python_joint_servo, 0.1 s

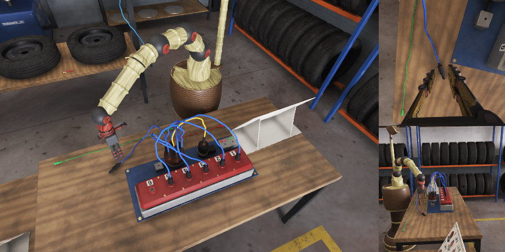R joints 63 41 31 44 0 63 16, 386 -683 117, 0 0 -100, 98 19 0, 35. Torso joints 222. Base. Camera 1117 -653 1059, -58 31 -75, 46 89 1
arm.servo_j([1.093, 0.723, 0.533, 0.772, 0.005, 1.104, 0.283])
arm.gripper.move(0.035)
torso.move(0.222)
base.move(0.000, 0.000, 0.000)

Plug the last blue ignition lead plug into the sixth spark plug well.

arm.servo_j([1.087, 0.574, 0.681, 0.897, -0.048, 0.767, 0.181])
